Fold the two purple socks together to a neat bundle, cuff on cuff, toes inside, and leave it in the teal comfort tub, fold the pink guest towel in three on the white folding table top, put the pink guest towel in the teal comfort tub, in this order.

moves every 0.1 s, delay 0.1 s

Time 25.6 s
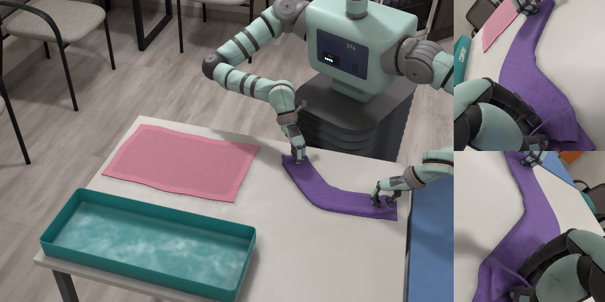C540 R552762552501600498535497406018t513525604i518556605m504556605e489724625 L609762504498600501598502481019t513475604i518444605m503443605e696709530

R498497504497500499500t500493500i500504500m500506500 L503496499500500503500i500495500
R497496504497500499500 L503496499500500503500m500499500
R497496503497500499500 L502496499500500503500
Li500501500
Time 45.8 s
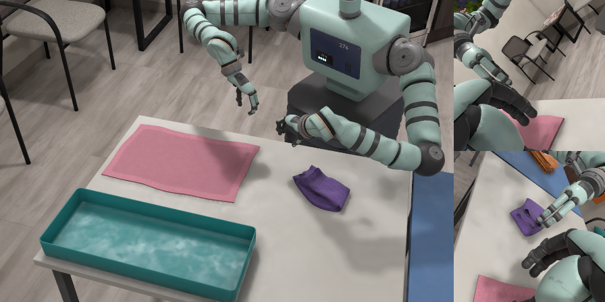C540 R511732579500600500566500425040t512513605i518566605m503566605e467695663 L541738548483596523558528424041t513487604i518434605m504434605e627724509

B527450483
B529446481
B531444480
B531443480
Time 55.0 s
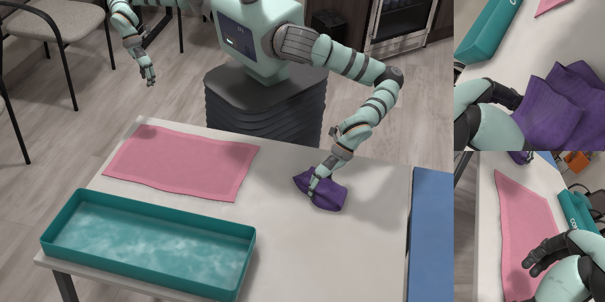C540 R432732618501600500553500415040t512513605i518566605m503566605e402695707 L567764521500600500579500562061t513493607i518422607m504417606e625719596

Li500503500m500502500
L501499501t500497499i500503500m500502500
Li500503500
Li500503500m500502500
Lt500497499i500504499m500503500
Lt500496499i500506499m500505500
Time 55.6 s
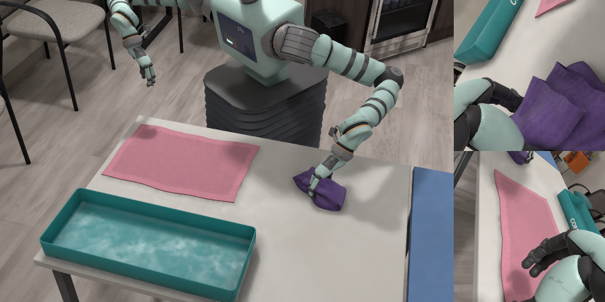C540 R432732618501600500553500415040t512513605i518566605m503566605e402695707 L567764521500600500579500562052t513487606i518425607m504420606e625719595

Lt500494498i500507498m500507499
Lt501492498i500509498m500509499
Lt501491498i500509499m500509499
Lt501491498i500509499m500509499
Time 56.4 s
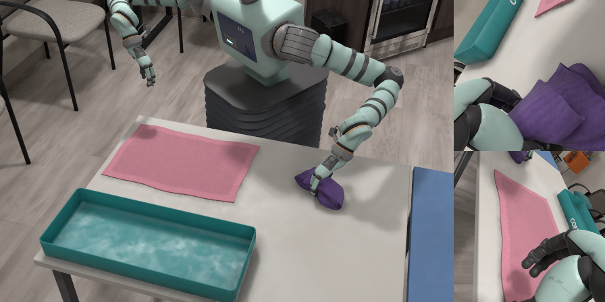C540 R432732618501600500553500415040t512513605i518566605m503566605e402695707 L567764521500600500579500562021t514473602i517442604m504437604e625719595

Lt500494499i500505499m500504500
Li500505499m500504500
Lt500495499i500505499m500504500
Lt500494498i500506499
Lm500503499
Lt500493498i500506499m500503499
hold
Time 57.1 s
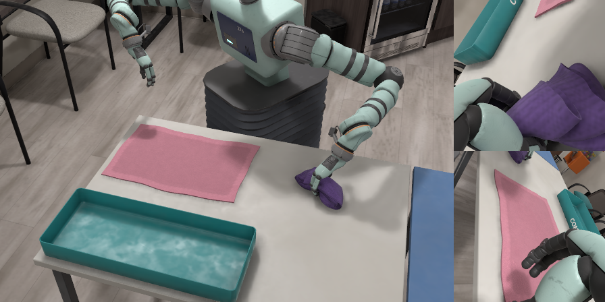C540 R432732618501600500553500415040t512513605i518566605m503566605e402695707 L567764521500600500579500562013t514469602i518446605m504443604e625719595

hold
Li499506498m500503499
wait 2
L500496500m500503500
L496487497499499501500
L491476494499498502500
L488467492498497503500t500493498i500506499
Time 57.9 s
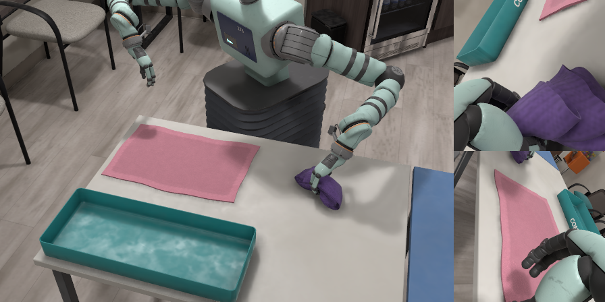C540 R432732618501600500553500415040t512513605i518566605m503566605e402695707 L566761520499600499578501563012t513470602i517446604m504444605e626718594

L485461490497497504500
L482461488496497504500m500503499e500490482
L479466485496495504500t501492498i500507498
L471474478496494505500
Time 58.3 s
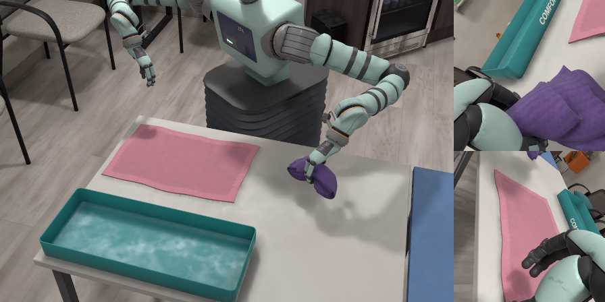C540 R432732618501600500553500415040t512513605i518566605m503566605e402695707 L558745514494600494574508566012t513469603i517446605m504444605e626712587

L464482473495493506500
L461490471495492505500m500504499
L459495470495491505500i500507498e477509459
L458497470495491504500
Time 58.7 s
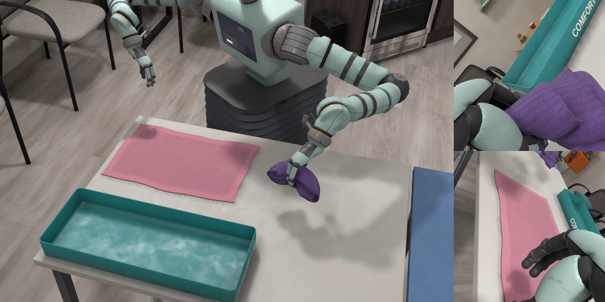C540 R432732618501600500553500415040t512513605i518566605m503566605e402695707 L542739501488598487566517574011t513469603i517446605m504445605e621711571

L458498470495491503500t501492498i500508498
L458499470496491503500
L457498471497491502500
L457498471498491501500t501491497m500504499e458495460
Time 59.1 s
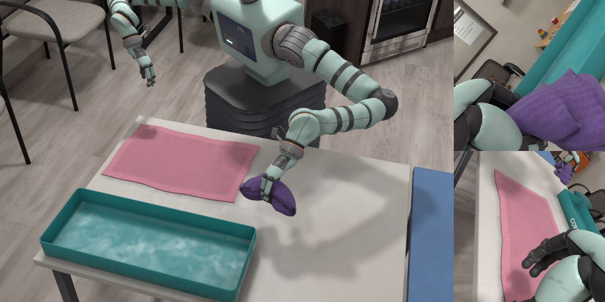C540 R432732618501600500553500415040t512513605i518566605m503566605e402695708 L524739487486597480554524581011t512469603i518447605m504445605e609712553

L457498470499491500500i499508498e454497463
L457498470500491500500e451500467
L457498470500490500500e447507472
L457498471500490500500e441515477
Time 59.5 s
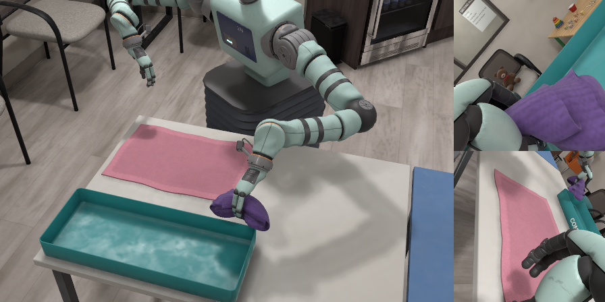C540 R432732618501600500553500415040t512513605i518566605m503566605e402695708 L505739473489597478542524587010t511469603i517448605m504445605e590710537

L457500472501492500500
L462509475502493499500i500507498
L470518480503495498500t503492498
L482526486504498498500
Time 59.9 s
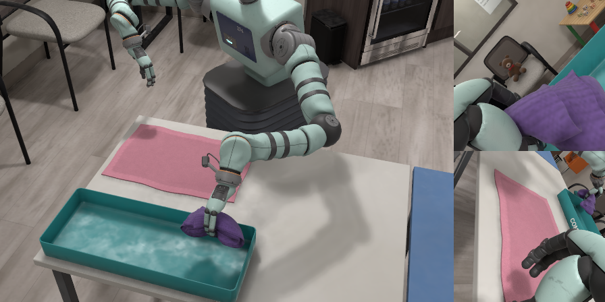C540 R432732618501600500553500415040t512513605i518566605m503566605e402694708 L488742460493598481531521593010t511469603i518448605m504445605e566716528

L492531491504499498500
L497531495503500499500t502493498i499506498
L498528498502500499500
L499524500t502494498i500505498
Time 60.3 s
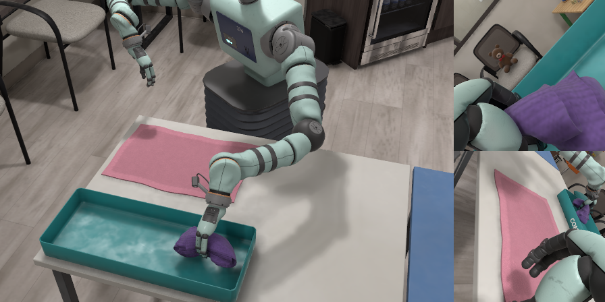C540 R432732618501600500553500415040t512513605i518566605m503566605e403694708 L485755456495599486530514594011t511469603i518448605m504445605e555720528

L500519501m500503499
L500511502
Lt502493498
Lt502492498i499506498
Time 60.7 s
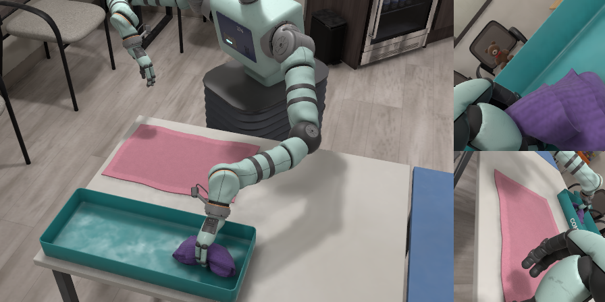C540 R432732618501600500553500415040t512513605i518566605m503566605e403694708 L485762456496599487530514594011t511470603i518448605m504446605e553723530

Lt502491497m500504499
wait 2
L501497501
L501496501500501500500t502494499i500505499m500503499
L501489501t502504501i500498500m500498500
L501482501t502516501i500487500m500489500
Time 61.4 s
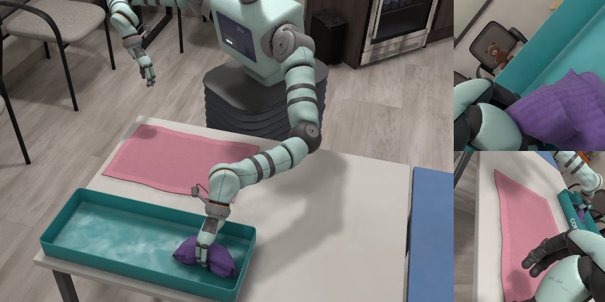C540 R432732618501600500553500415040t512513605i518566605m503566605e403694708 L485762456496599487531514594010t511469603i518448605m504446605e553723530

L501478502t501524501i500480500m500483500
L501476504t501530499i500473499m500477499
L503469510t500524499i500480500m500481500
L505462515t500518499i500484500m500481500
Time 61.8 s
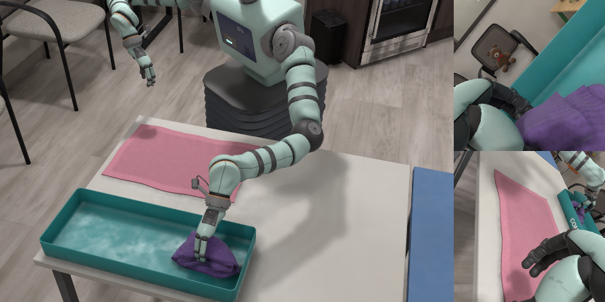C540 R432732618501600500553500415040t512513605i518566605m503566605e403694708 L485754456496599487531514594049t513491605i518429605m503430605e555720528

L506464517t500516496i500485496m500482497
L506470515t500512496i500488496
L504482508m500492497
L501493503t500503498
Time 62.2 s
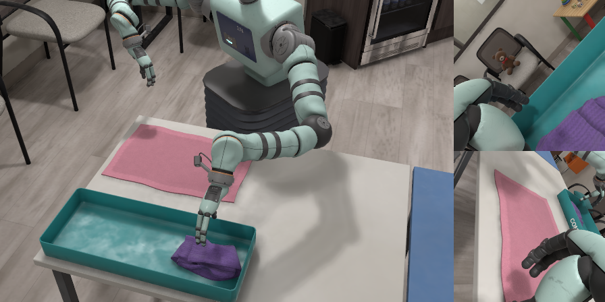C540 R432732618501600500553500415040t512513605i518566605m503566605e403694708 L487740463496599486531514594081t513514602i518408603m503408603e560716527

Li500499499
hold
hold
R512500493500497500500t500504500i500498500m500497500 L503499509501506500500t500496502i500504502m500503502
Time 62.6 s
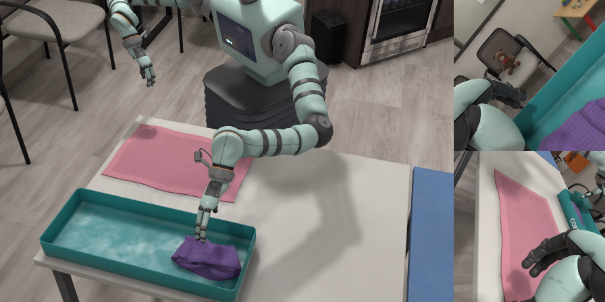C540 R432732618501600500553500415040t512513605i518566605m503566605e403695708 L487738463496599487531514594081t513516601i518405601m503405602e560715527

R524502485500494500500m500499500 L505500517501512500500t500490504i500509504m500509503e517496501
R531504480500493500500t501511498i500494499m500497499 L505501520501516500500t500489504i500511504m500513503
R533504478500492500500t500501500i500500501m500499500 L506502521502518499500t500488503i500510503m500512502
R534504478500492500500t500507499i500496500m500496500 L506501522502519499500t500492501i500508501m500511500
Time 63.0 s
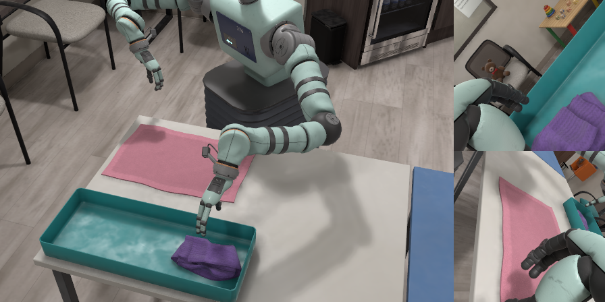C540 R440734612501600500559500419034t513517604i518564605m504564605e401697698 L488739469494599488545513588081t513509603i518412604m503412605e567714528

R534504479499492500500t500497501i500500501m500499501 L506501523502519499500i500510500m500512500
R534504479499492500500m500499500 L506501524502519499500i500512500m500512500
R533504478499492500500 L506501524502519499500t500495500i500512500m500512500
R534504478499492500500t500498500 L506501523502519499500t500490500i500513500m500511500
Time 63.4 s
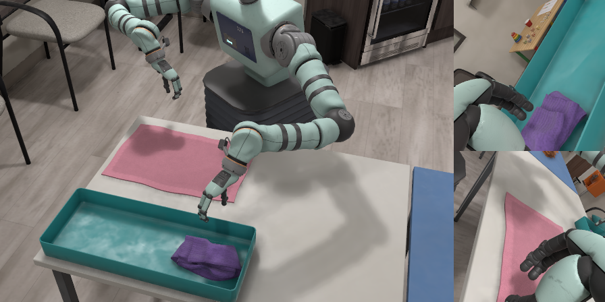C540 R455736602500600501569500427030t513519604i518562606m504562606e402700680 L491740478494600493568510573063t513501605i518425605m503427605e575712530

R534503478499492500500 L505501523501518499500t500489500i500505500m500505500
R533504479500492500500 L505501523501518499500t500489500i500505500m500504500
R533504479499492500500 L506501524501519499500t500495500i500501500m500501500
R534503478499492500500 L506501523501519499500i500505500m500503500
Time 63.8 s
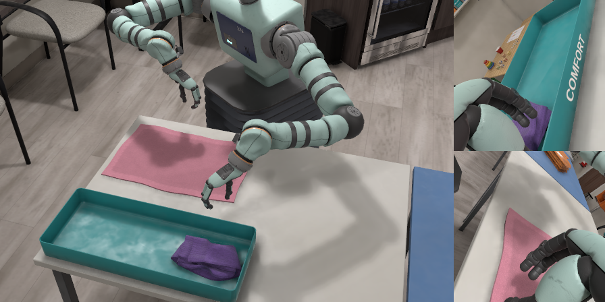C540 R470738592500600501577501437032t513517605i518562606m504562605e407703663 L493742488494600496586507551043t513490605i518435605m503436605e581712532

R534504479499492500500 L505500523501519498500i500502500m500501500e503506503
R533504479499492500500 L505501523501519498500t500499500i500501500
R533504478499492499500 L505501524501518498500t500494499i500503499m500502499
R533503478499492499500 L505501524501518498500t500498500i500499500m500500499
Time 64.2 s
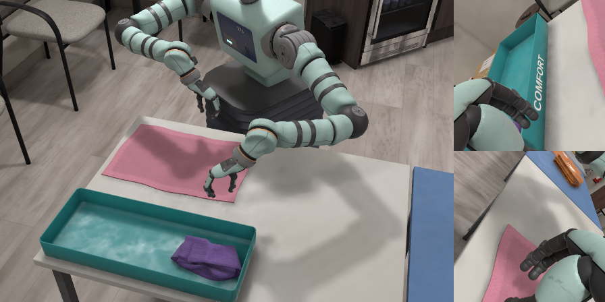C540 R485741582500600501585501447032t513517605i518562606m504562605e417705647 L495743498495600499597505524038t513488605i518438605m504438605e584713534

R533503479499492500500 L506501523501519498500t500497500i500501500m500501500
R533504479499492500500 L506501523501519499500i500498500m500499500
R534504478499492500500 L505502523500518499500i500499500m500499501
R533507478499492500500 L505505523500518498500t500499500
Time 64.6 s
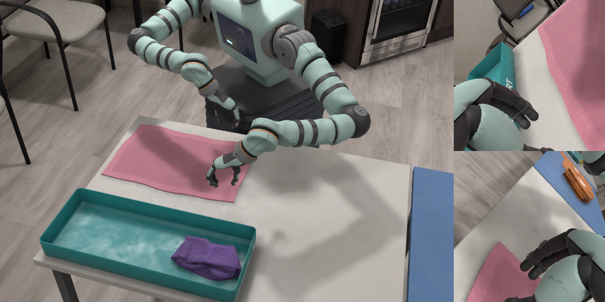C540 R500743572500600501591500458032t513517605i518562606m504562605e430706634 L497744508498600500600502496034t513485605i518439605m504438605e586713535

R531512480499493500500 L505510523500517498500
R523520486499495500500e527501485 L504518517500513499500
R514526492499497500500e517497491 L502525511500508499500
R505528496e509499496 L500527506
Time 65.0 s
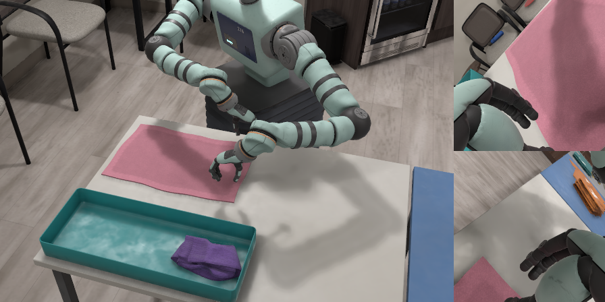C540 R514750564500600501595501468032t513517605i518562606m504562605e444707625 L499750516500600500596500472034t513484605i518438605m504437606e587716537

R501526500e504500498 L500525502500501500500
R499515501e502500499 L501515501
Re501501500
hold
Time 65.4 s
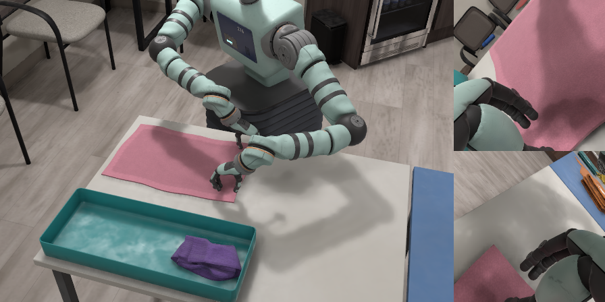C540 R515761562500600500595500469032t513517605i518562606m504562605e447706624 L499761518500600500595500469034t513484605i518438605m504437606e586723539

hold
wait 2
R500499502
hold
R500498502
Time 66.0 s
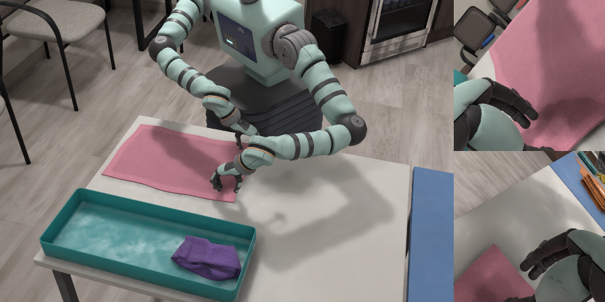C540 R515761563500600500595500469032t513517605i518562606m504562605e447707624 L499761518500600500595500469034t513484605i518438605m504437606e586723539

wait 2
R500500502 L500500501
R502507505500499500500 L499506501500499500500
R504513508500498499500 L499510500
R503510506 L499503500
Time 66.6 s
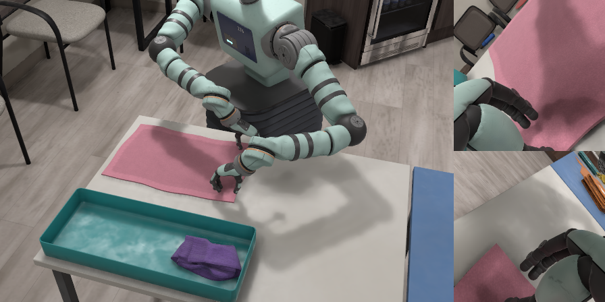C540 R515762563500600500595500469032t513517605i518562606m504562605e447708624 L499762518500600500595500470034t513484605i518438605m504437606e586724539

R502504503 L500496501
L500497501
R500502502t501503500i500498500m500498501 L500500501t500497500i500502500m500503500
R499502502t502506499i500496499m500499500 L499501501i500501500m500502499
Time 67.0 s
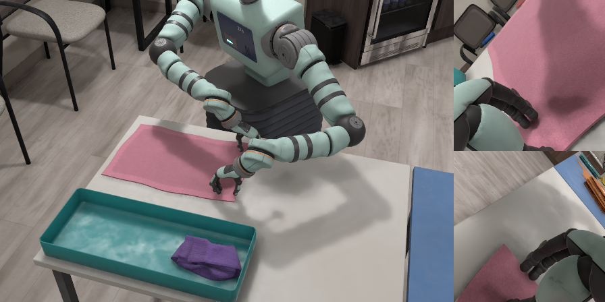C540 R516764564501600500596499470032t511516604i518561605m503561605e447709624 L499763517500600500595500470034t513484605i518438605m504437606e585725539

R498502502t502512498i500492498m500497499 L498500501t500491499i500504500m500503499
R497501502t502517496i500488497m500495498 L497500502t501485497i500508499m500505499
R496501502m500496499 L497500502t501484496i500510498m500506499
R496501502t501511498m500496500 L497500502t501487496i500509498m500506499
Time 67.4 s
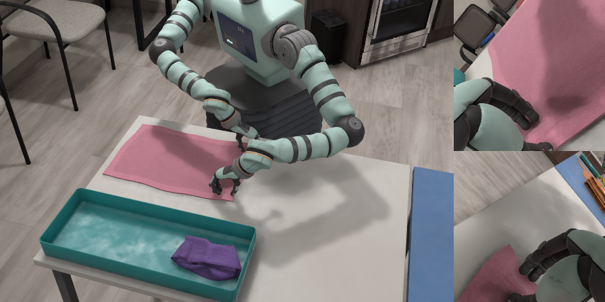C540 R515764565501600500596499471019t512525603i518555604m503558604e446710625 L498764517500600500595500470023t513476604i518442605m504441605e584725539

R497500502i500495499m500497500 L498500502t500492497i500507498m500505499
R497501503t501505499 L498500502t500495499i500505499m500504500
R497501503t501505498i499495499m500497500 L497500502t500496499m500503500
R497501502t501505498i499494499m500497500 L497501502t500495499i499504499
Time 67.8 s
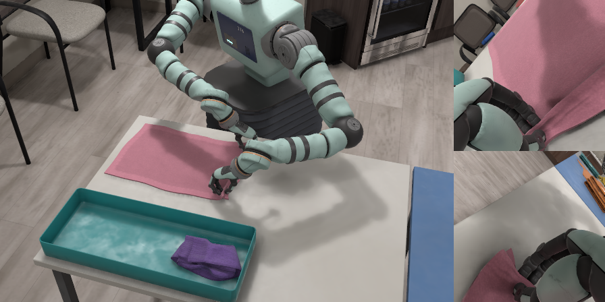C540 R514765565501600500596499470006t513533602i518550603m503554603e445710625 L497765518500600500595500470005t514466601i518450603m504448603e584726539

R497502502t501505498 L497501502t500494498i499505499m500503500
R496502502t502506498m500497500 L497501502
R495502502i500494498 L497501502t500493498i500505499
R496502501500500501500t502507498m500497500 Li500505499m500502500
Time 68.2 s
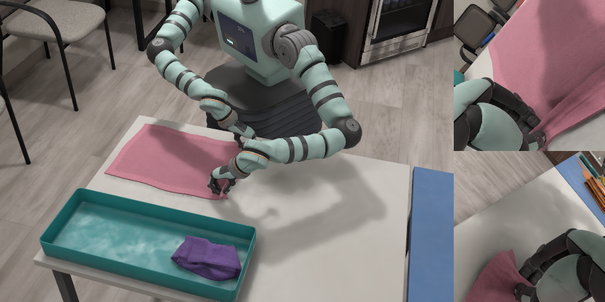C540 R513765566501600500596499471004t512533601i517549604m503552603e444710626 L496765518500600500595500470003t514466602i517451603m504450604e583726539

R498502501i500493498 Lt500492497i500506498m500503499
L500502501t500491497
Rt502508498m500497500 Li500506498
Ri500493498
hold
Rt502509497i500492498m500496499
hold
R498501501 L500500501
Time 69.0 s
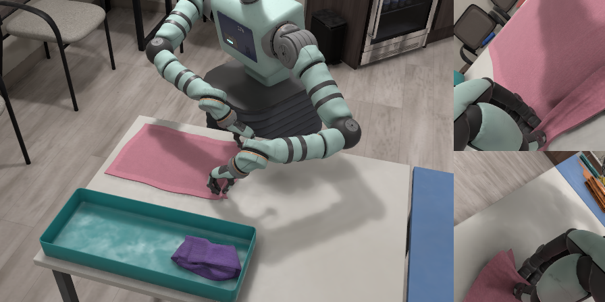C540 R512764566501600500596499471003t513534602i518549604m503551604e444710626 L495765519500600500595500470003t514466602i518451604m504451604e582726539

R496490502i499492497e496489499 L497489502
R494477502t502510496m500497499e492480499 L493476503
R491467504500501501500i499492497m500497499 L487466505499500500500m500503499
R486464507 L483463507i500507498
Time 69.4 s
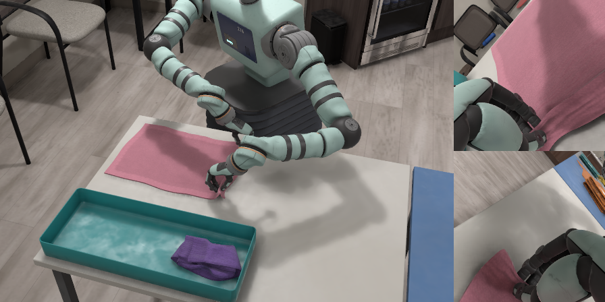C540 R511760566500600500596500471002t512534602i517547604m503549604e442705626 L493760519500600500595500470003t514466602i518451604m504450604e581724537

R479466509 L476466510
R472472511i500492497 L468472512t500491497m500504499
R467481512 L462480514
R465489513 L460488514t500490496i499508497
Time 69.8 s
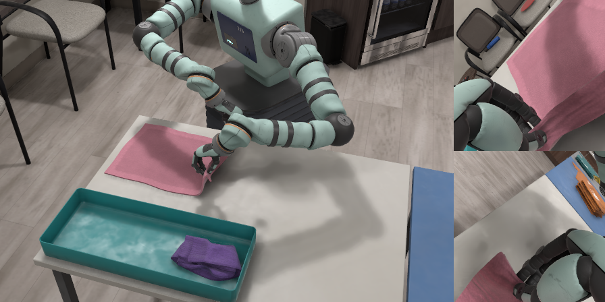C540 R502746569499600500595500470001t512534602i517547604m503549604e433697630 L483746522501600499595499470003t514466602i518451604m503451604e573717531

R466501513m501497499 L461500514m500504499e461512497
R469512512 L464511514e463519502
R474519510 L470519512
R480523508 L476523509t500489496
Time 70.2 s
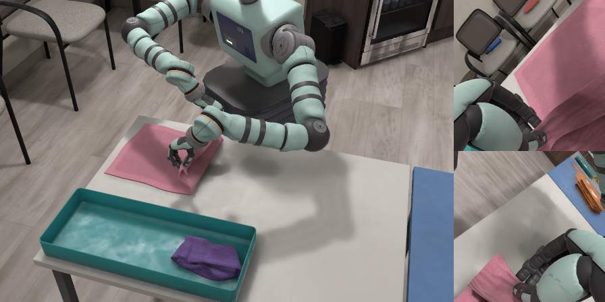C540 R487747574500600500595500470001t512534602i517547604m504549604e423698638 L465746528501600500595499470003t514466603i517451604m503451605e556720528

R484525507 L481524507
R486523507 L485522507
R489514506t501503499i500498499m500502500 L489514506t500497498i500502499m500499499
R492506504t501490501i501510501m499510501 L492505504t499510501i500492500m500490500
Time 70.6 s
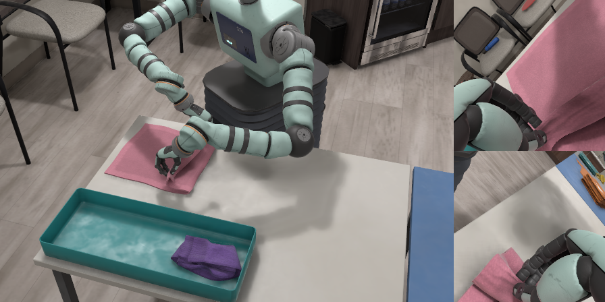C540 R478757576500600500595500470001t512533602i517547604m504549604e420706643 L456757531501600500595499470003t514466603i517451604m503451605e548728531

R493501503t500481502i501517501m499516501 L493500503t499520502i500484501m500488500
R493499504t500479502i500518501 L493499504t499521502i500483501m500486501
R493499504t500486501i500511500m500509500 L493499504i500489501
R492499504t500494500m500504500 L492499504t500506500i500496500
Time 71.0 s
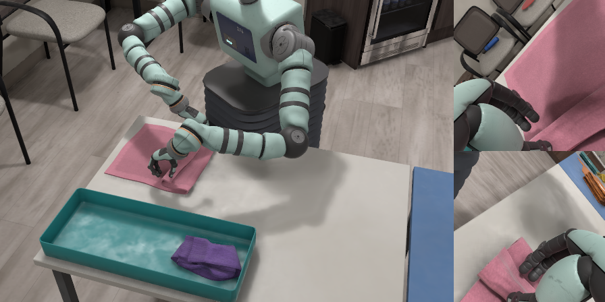C540 R475759577500600500595500470030t513519604i518561605m503562605e418707646 L453759532500600500595500470030t513481604i518438605m503440605e545729532

R485498506e494498508 L485498506
R477498509e491497513 L477498509
R473497511 L473497511
R473495511 L473494511
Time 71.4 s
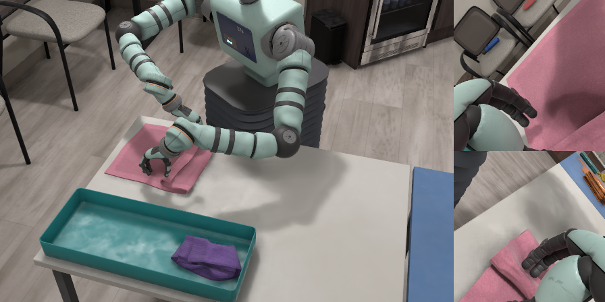C540 R468759579500600500595500470040t512513604i518566605m503566605e415706650 L446759534500600500595500470040t513487604i518434605m503435605e538729533

R476489510 L476488509
R480484508 L480483508
R489488505 L489487506
R497495502
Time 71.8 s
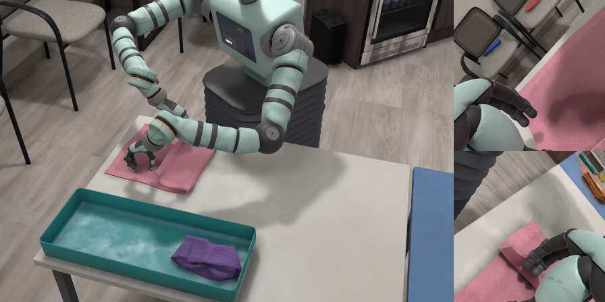C540 R457755583500600500595500470040t512513604i518566605m503566605e411704656 L435755537501600500595499470040t513487604i518434605m503435605e527727535

hold
hold
hold
hold
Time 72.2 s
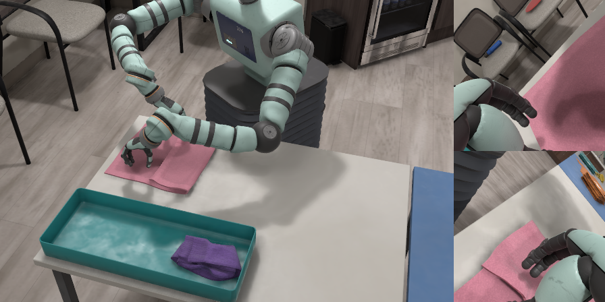C540 R456754583500600500595500470040t512513604i518566605m503566605e411703656 L434754538500600500595500470040t513487604i518434605m503435605e526726535

R490499505500501500500t500501500 L493498505500501500500t500499500m500501500
R479499510500502500500t500506500i500497500m500499500 L486499509500502500500t500494500i500503500m500502500
R469499514500502499500t500502500i500498500m500498500 L479500514500503500500t500497500i500502500m500503500
R462500516500502500500t500503500i500498500m500499500 L474501516500503500500t500496500i500503500
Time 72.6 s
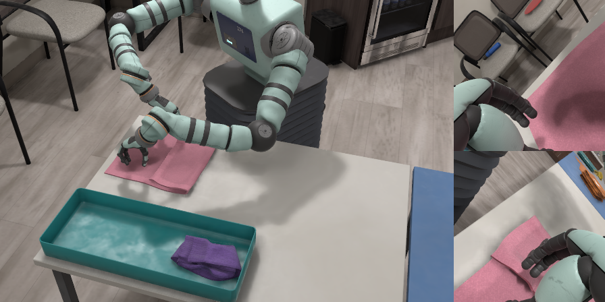C540 R450755586500600500595500468037t513515604i518564605m503565605e409703659 L430755540500600500595500468037t513484605i518435605m503436605e523726536

R462504517500503500500t501509499i500494500m500496500 L473503516500503500500t500491498i500506499m500504499
R467507515t500501500i500499500m500500501 L475506515t499500500i500502500m500501500
R475510511500501500500t500506499i500496500m500498500 L479510512499501501500t500502500
R482512508t500496500i500502500 L484512508
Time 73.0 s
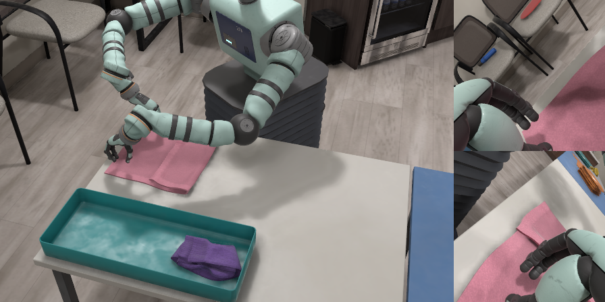C540 R434757592501600500594499465029t513520604i518561605m503563605e406705668 L418757546501600500594499465028t513480604i518439605m503439605e511725541

R491508505i500501500 L492507505
L498501502
hold
hold
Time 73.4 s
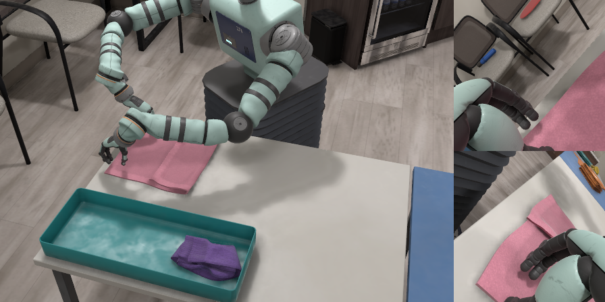C540 R430760593500600500594500465032t513517604i518562605m503562605e405707671 L414760547500600500593500464032t513483604i518438605m503438605e507725545

hold
hold
R501499500
L502498500
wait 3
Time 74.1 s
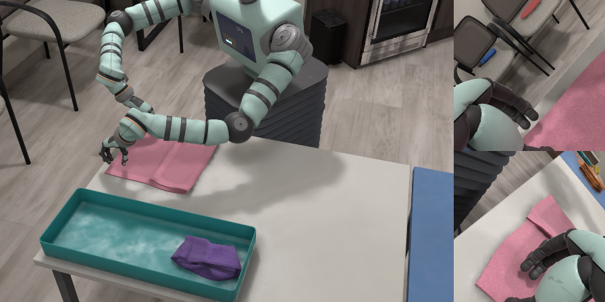C540 R430761593500600500594500465032t513517604i518562605m503562605e406707670 L414760547500600500593500464033t513483604i518438605m503438605e507725545

R502503500 L500503501
R503512499 L499510501501499500500
R503514499 L499508501
R502508500
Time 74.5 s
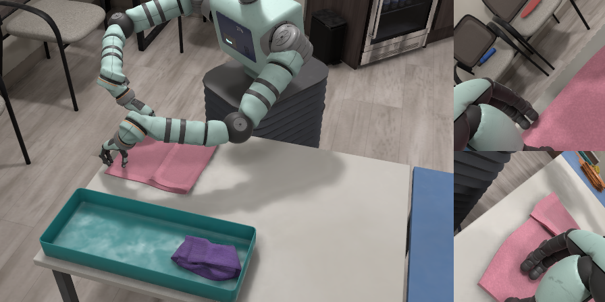C540 R431764592501600500594500465032t513517604i518562605m503562605e406709670 L414763547500600501594500465033t513483604i518438605m503438605e507726546

R501504501500500501500m500501501
R500503501t499500501
R501502501 L501501500t500499500i500501500m500501500
R502502500t500506499i500497500m500499500 L502501499t500493499i500505499m500503499
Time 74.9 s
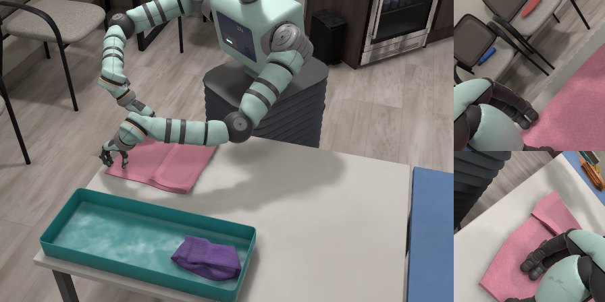C540 R431764592500600500594500465032t513516604i518561605m503561604e406709670 L414764548500600500594500465033t513483604i518438605m503438605e507727546

R503502500t501513498i500493499m500497500 L503500499t501487498i500509499m500505499
R504502500t501518496i500490498m500496499 L504500499t501484496i500511497m500506498
R504501499i500491498m500496499 L504500499t501486497i500509498m500505499
R503501500t501511497i500492499m500496500 L504500499t501490497i500507498m500505499
